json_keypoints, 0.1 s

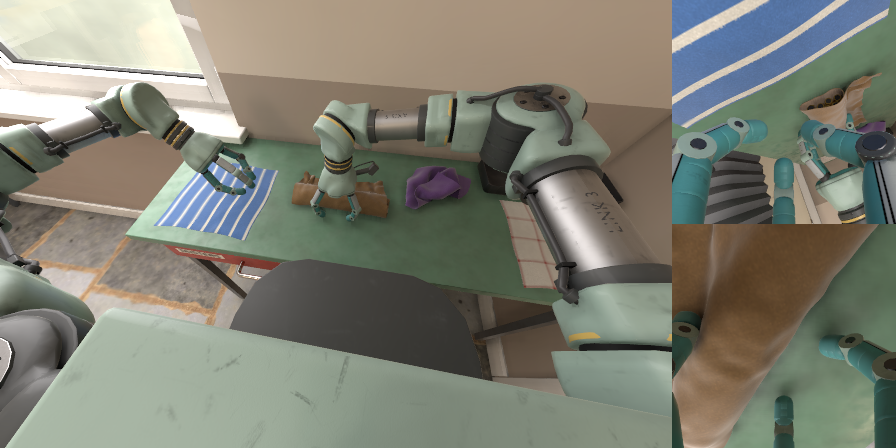R 465 75 759, -2 0 -100, -100 1 2, 92, tips 0 -80 146, 36 20 147, -36 21 147. L 456 309 826, 1 -64 -77, 100 1 0, 33, tips 0 25 146, 21 -12 147, -21 -12 147. Base. Head 10 56. Camera 96 15 1243, 55 9 -83, 17 -99 0
{"right": {"points": [467.6, 74.6, 879.1, 521.3, 74.4, 758.0, 409.0, 75.6, 760.3], "thumb": [0.0, -80.2, 146.2], "index": [35.7, 20.4, 146.7], "middle": [-35.8, 20.6, 146.7]}, "left": {"points": [454.5, 385.7, 917.6, 482.0, 308.9, 825.7, 429.1, 308.2, 825.7], "thumb": [0.0, 24.7, 146.5], "index": [21.2, -12.0, 146.7], "middle": [-20.9, -12.2, 146.6]}, "base": [0.0, 0.0, 0.000], "head": [0.173, 0.976]}

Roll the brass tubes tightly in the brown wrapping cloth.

{"right": {"points": [461.2, 74.3, 878.7, 514.7, 74.0, 757.6, 402.7, 75.2, 759.9], "thumb": [0.0, -78.9, 146.5], "index": [36.2, 20.6, 146.6], "middle": [-36.2, 21.1, 146.6]}, "left": {"points": [454.4, 385.7, 917.6, 482.2, 308.9, 825.7, 428.9, 308.2, 825.7], "thumb": [0.0, 25.5, 146.7], "index": [21.7, -12.4, 146.8], "middle": [-21.6, -12.7, 146.7]}, "base": [0.1, 0.0, 0.000]}
